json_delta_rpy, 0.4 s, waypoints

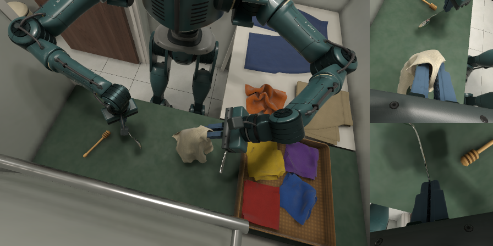R 423 -172 886, -2 -22 -98, 64 -75 16, 1. L 475 141 1061, -2 -75 -66, -100 2 0, 8. Base. Camera 637 89 1530, -36 -2 -93, -17 99 5

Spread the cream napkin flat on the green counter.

{"right": {"position": {"x": -18.2, "y": -1.4, "z": -10.6}, "rotation": {"roll": -5.1, "pitch": -4.4, "yaw": -12.0}, "grip": 0.00}, "left": {"position": {"x": -3.6, "y": -12.7, "z": 21.1}, "rotation": {"roll": -3.8, "pitch": 0.4, "yaw": 0.9}, "grip": 0.05}, "base": {"forward": 0.0, "left": -0.1, "turn_left": 0.0}}
